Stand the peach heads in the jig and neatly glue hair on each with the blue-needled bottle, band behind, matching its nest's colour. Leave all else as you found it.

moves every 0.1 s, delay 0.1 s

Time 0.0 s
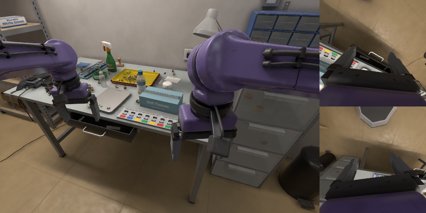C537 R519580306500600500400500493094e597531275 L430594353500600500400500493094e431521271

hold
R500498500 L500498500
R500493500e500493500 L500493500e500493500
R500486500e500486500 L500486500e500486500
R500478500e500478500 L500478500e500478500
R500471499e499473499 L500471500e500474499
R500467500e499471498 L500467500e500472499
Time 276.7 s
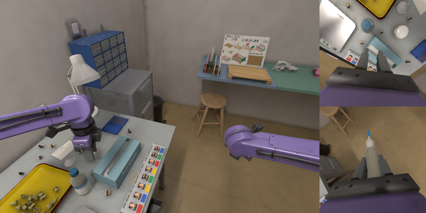C537 R582637351543580542570500428035e622568273 L435624337491600499486500599027e386556278

R499499500 B521502589
B521502588
B521502587
B521502586
B520502584
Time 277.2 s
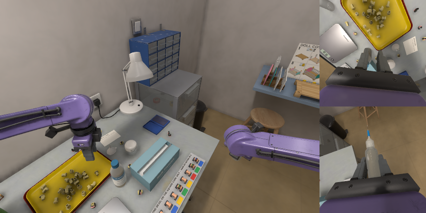C537 R582637351543580542570500428035e622568272 L435624337492600499486500599027e386556278

B519502581
B518502576
B517502571
B515501565
R501500499 B514501558
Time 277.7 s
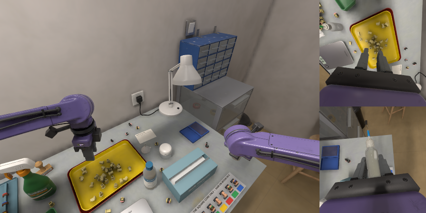C537 R582637351544580542570499428035e621568273 L435624337492600499486500599027e386556278

B512501550
B510501543
L501499500 B508501533
B506501524
R501500499 B503501515
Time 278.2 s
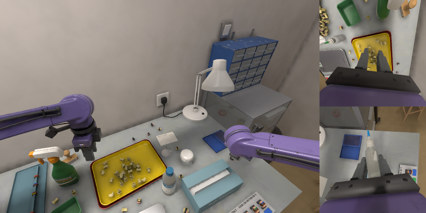C537 R582637351544580542570499428035e621568276 L435624337492600499486500599027e385556276

R502500499 L502500500
hold
hold
hold
hold
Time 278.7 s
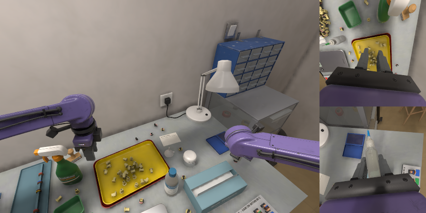C537 R582637351543580542570500429035e620568277 L435624337491600499486500599027e384556276

L491498493500503499500 B500500500
L480494485500510497500
L464489472499527490500
L450485463498545484500
L439487459495558479500
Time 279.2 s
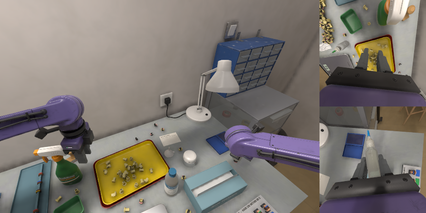C537 R582637351543580542570500429035e620568276 L429622332496600499501501600027e379558271

L434491459492565478500
L430494465487567479500
L427496472485566482500
L424500484486552487500e497511496
L421506493490535492500
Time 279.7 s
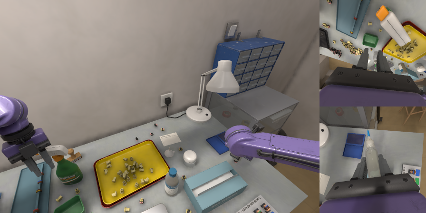C537 R582637351543580542570500429035e620568277 L403619319516597480576501565027e367571251

L421518502494518496500
L424530507
L442549508
L461565506
L479579504
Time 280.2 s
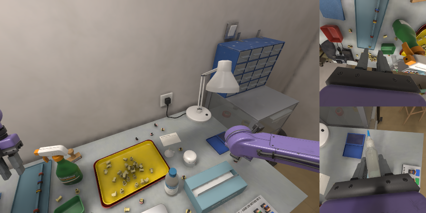C537 R582637351543580542570500429035e621568277 L375629320517594469589499546027e367574252

L488583502
L493573501
L497559501
L505543504
L511533506
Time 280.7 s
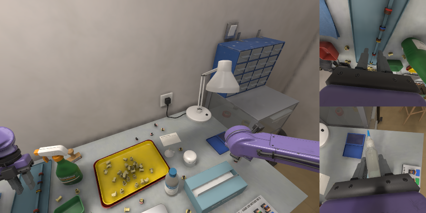C537 R582637351543580542570500428035e621568277 L371656320516594469589500546027e368580257

L512521506
hold
hold
hold
hold
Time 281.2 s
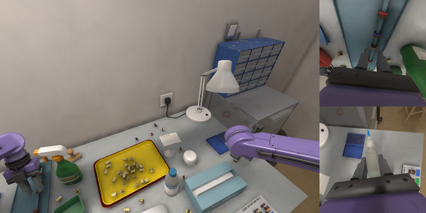C537 R582637351543580542570500428035e620568277 L374663322515594469589500546027e369582260

L500504500
L500509501
L500512500
L500513500e502507503
L499509500
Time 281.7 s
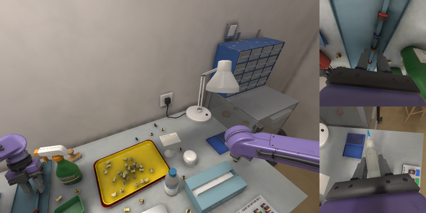C537 R582637351543580542570500429035e620568277 L374666322516594469589500546027e369583261

L500506500
hold
L500501500
hold
L500500500500501500487
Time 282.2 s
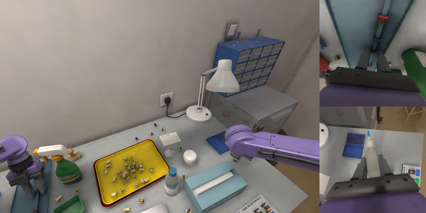C537 R582636351543580542570500428035e621568276 L374667322516594469589500546027e369583261

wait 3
L500500500500500500496
hold
hold
L500496500
L500491500
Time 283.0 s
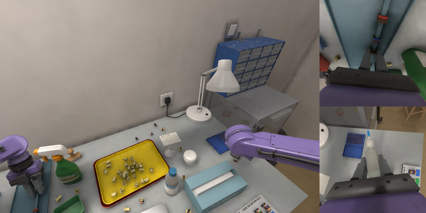C537 R582636351543580542570500428035e621568276 L374667322515594469589500545017e369583262

L500485500
L499481499
L493477496
L488472494
L489468494
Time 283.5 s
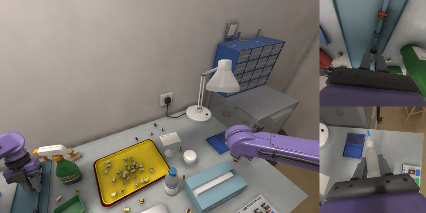C537 R582636351544580542570500428035e620568276 L373662322515594470589500545017e369582260

L493462495
L499448498
L503433499
L506422500
L511419499e500481495
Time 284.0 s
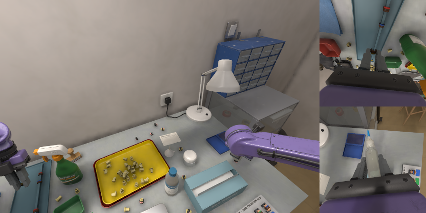C537 R582636351544580542570500428035e621568276 L371645320515594470589500545017e367578255

L528429498e501483497
L548441498e502484500
L565452499499498500500
L571457502499492500500
L562465504500474499500
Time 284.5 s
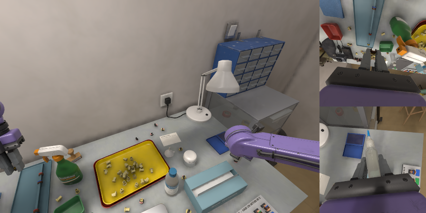C537 R582637351544580542570500428035e621568277 L383619320515594470589500545017e367572253

L548473506500454499500
L535479508500439499500
L528483510500431499500
L526487512500429499500
L525492514500428499500
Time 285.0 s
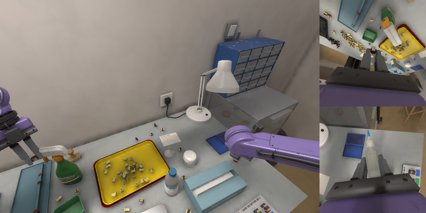C537 R582637351544580542570500428035e621568277 L402608322529594483551500586017e367568251

L524496515500428499500
L521499515500428499500e495513484
L519500515501429499500
L517500515501429500500
L517500516501429500500
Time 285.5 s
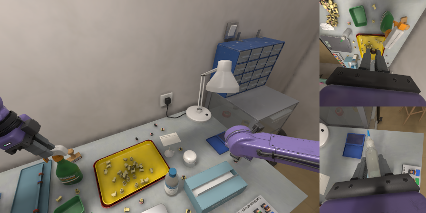C537 R582637351544580542570500428035e620568277 L411606328530594514458500591017e365572243

L516499516501428500500
L515498516501428499500
L514497515501428499500
L513498515501428499500e521456532
L513499514501428500500e530450538
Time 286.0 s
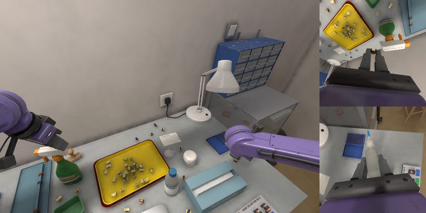C537 R582637351544580542570500428035e620568277 L417606334505594533401500517017e367565247

L513503514501428500500e539447542
L514509513501428500500e548447543
L514515512501428500500e556451545
L514522512501428500500e561460546
L516529512501428500500e565471547
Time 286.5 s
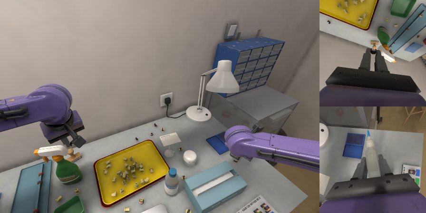C537 R582637351544580542570500428035e620568277 L422608340475594523430499428017e382545263

L518534513501431500500e571477545
L518534514501448500500e565485538
L517531514501469500500e552492529
L512521510501487500500
hold
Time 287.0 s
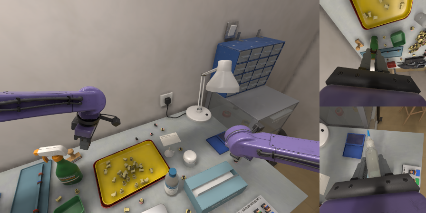C537 R582637351543580542570500428035e620568276 L428620345466594497505499400017e407536279

L502504502501499500500
hold
hold
hold
B500500498
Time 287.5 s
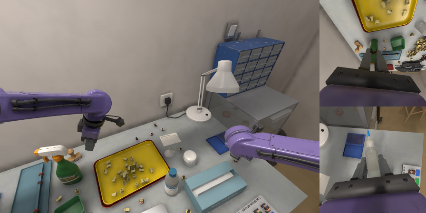C537 R582637351544580542570500428035e620568277 L430623346466594497509500400017e411536282

B498500492
B496500483
B494500473
R502500498 L502499499 B492500464
L502499500 B490500456
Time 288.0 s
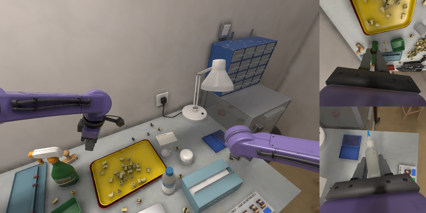C537 R582637351544580542570499428035e621568276 L430623346466594497509500400017e412536282

B488501448
R501499499 B486501440
B484501433
B483501428
L501499500 B482501423
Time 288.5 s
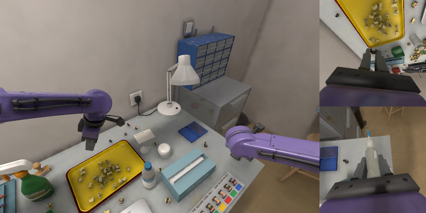C537 R583637351544580542570499428035e621569276 L430623346466594497509500400017e412536282

R500499499 L501500500 B481501418
B480502415
B480502412
B479502411
B479502412
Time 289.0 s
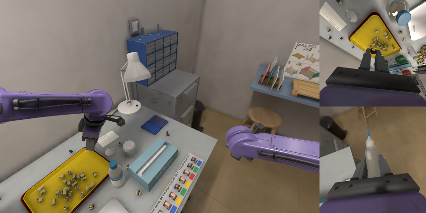C537 R583637351543580542570500428035e621569276 L431623346466594497509500400017e412536282

B479502412
B480502414
B481502416
R500500500 B481502419
B482502424
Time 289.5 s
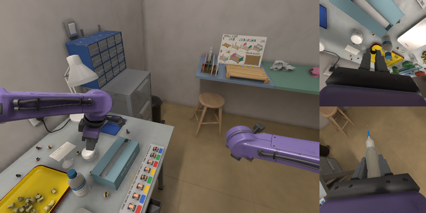C537 R583637351543580542570500429035e621569276 L431623347466594497509500400017e412536282

B483501430
B485501436
L498500500 B487501442
B489501449
R499500501 B491501458
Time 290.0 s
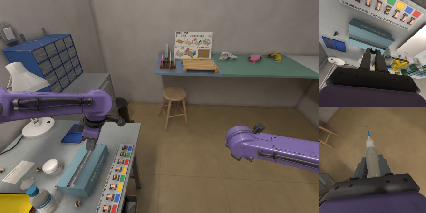C537 R583637351543580542570500429035e621569276 L431623347466594497509500400017e412536282

B492501466
B494501475
R498499500 L498500499 B496501484
R498499501
hold
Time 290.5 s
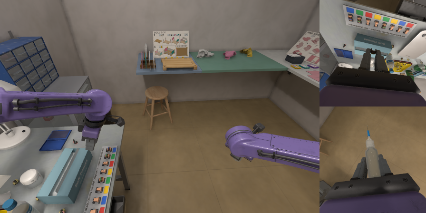C537 R583637351543580542570500429035e620569276 L430623347466594497509500400017e411536282

hold
hold
hold
L500501499 B500500500
L500511499e505500503
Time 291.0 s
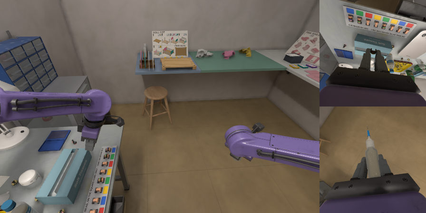C537 R582637351544580542570500428035e620568277 L430623346466594497509500400017e411536282

L500525499e513501507
L501546499e523505514
L502563499e525514521
L503575499e529522527
L502578499
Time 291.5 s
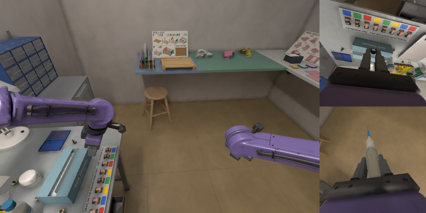C537 R582637351544580542570500428035e620568277 L430634346465594497509500400017e417537286

L501568498
L501553498
L501532498
L501516499
hold
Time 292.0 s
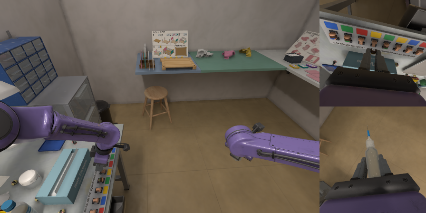C537 R582637351543580542570500428035e620568276 L431659345465594497509500400017e424547295

hold
hold
L500504500500499500500
L499508500
L499511500
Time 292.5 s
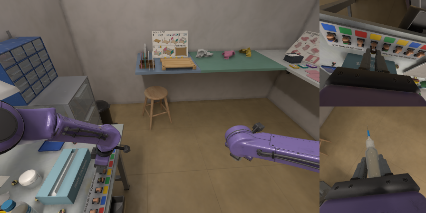C537 R582637351543580542570500428035e620568277 L431661345466594497509500400017e425548295

L500510500
L500509500
L501507500
L500507500e498506503
L500507500
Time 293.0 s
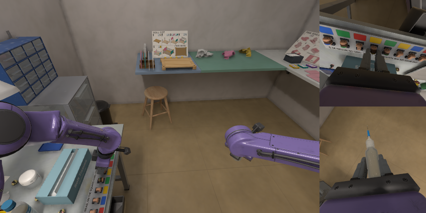C537 R582637351543580542570500428035e620568277 L431665345466594497510500400017e426551297

L500506500
hold
hold
hold
L500500500500500500500
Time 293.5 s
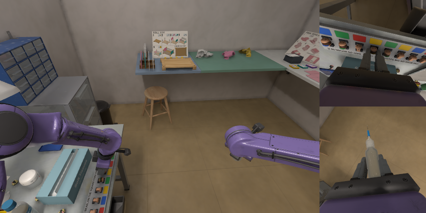C537 R582637351544580542570500428035e620568277 L431666346465594497510500400017e425552298

hold
hold
hold
L500500500
hold
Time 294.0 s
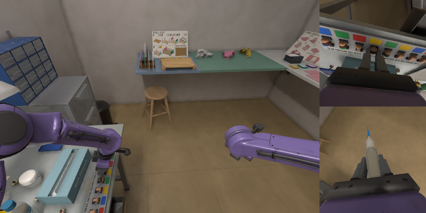C537 R582637351543580542570500428035e620568277 L431666345465594497510500400017e426552297

hold
hold
L500500500500500500510
hold
hold
L500498500
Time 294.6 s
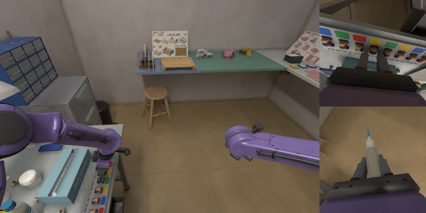C537 R582637351543580542570500428035e620568277 L431666345465594497510500400027e425552297

L501494500
L502489500
L501484499
L497479497
L490474494
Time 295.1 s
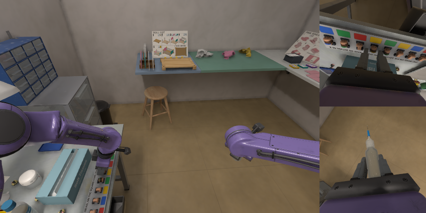C537 R582637351543580542570500428035e620568277 L431664345465594497510500400027e426550296

L477465490500503499500e477474479
L464454485499508499500e464466467
L448450482499519500500e449464455
L435454479499533500500e436469443
L427462483500545500500e424482434
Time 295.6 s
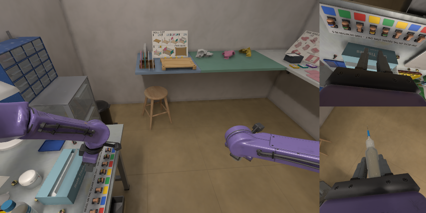C537 R582637351543580542570500428035e620568276 L422649342466594499503500400027e416539287

L423467488500553500500e417498427
L423469498500556500500e416517425
L423470507500557501500e422534427
L424470517500554501500e434546439
L425471524500549501500e450550456
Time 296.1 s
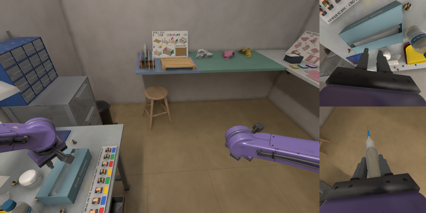C537 R582637351543580542570500429035e621568277 L393635338474594521440501420027e385538259

L433474525500537501500e468542476
L445479523e484527493
L463485516500510501500
L480491509
hold
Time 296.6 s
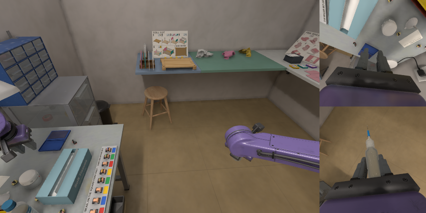C537 R583637351544580542570500428035e621568277 L369625347486594531410501456027e372553248

hold
hold
hold
B500500501
B501500505
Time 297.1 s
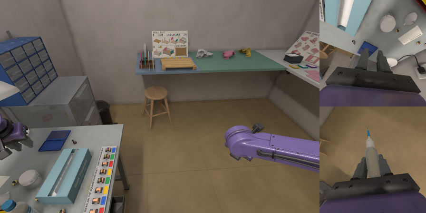C537 R582637351544580542570500428035e621568277 L366624348485594531410500457027e372553249

B503500513
B505500523
R499500501 L498501500 B507500532
R498500501 B509500540
B511500548
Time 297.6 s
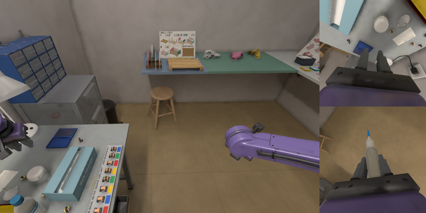C537 R582637351543580542570500429035e620568277 L366624348485594531410500457027e371553249

L499500499 B513501556
B514501563
R499499501 L499500499 B515501569
B516501574
R499499500 B518501580
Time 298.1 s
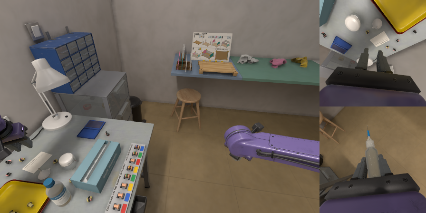C537 R582637351543580542570500428035e620568277 L366624347485594531410500457027e371553249

B519501584
R499500500 L499500500 B520502587
B520502589
L499500499 B520502589
B519502588
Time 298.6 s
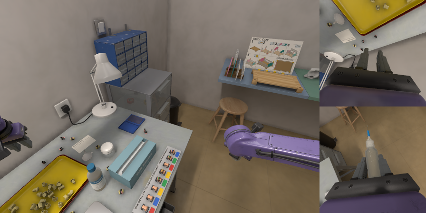C537 R582637351543580542570500428035e620568277 L366624347485594531410500457027e371553248

B519502588
B519502586
B519502583
B518502579
B517502575
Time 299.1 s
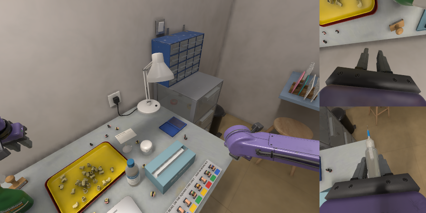C537 R582637351544580542570499428035e620568277 L366624347485594531410500457027e371554248

B515501569
B514501562
L501499500 B512501555
R501500499 B511501549
B509501541
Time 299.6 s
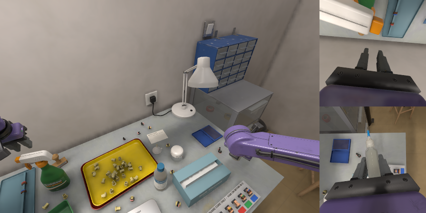C537 R582637351544580542570499428035e620568277 L366624347485594531410500457027e371554248

L501500500 B507501532
R501499499 B504501522
L501499500 B502501513
R502499498 L502499501
hold
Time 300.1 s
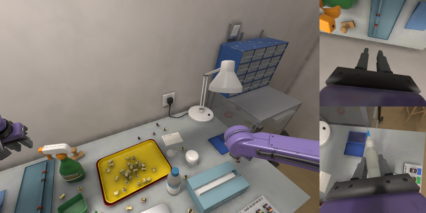C537 R582637351544580542570499428035e620568277 L366625347485594531410500457027e372553249

hold
hold
R500500500
hold
hold
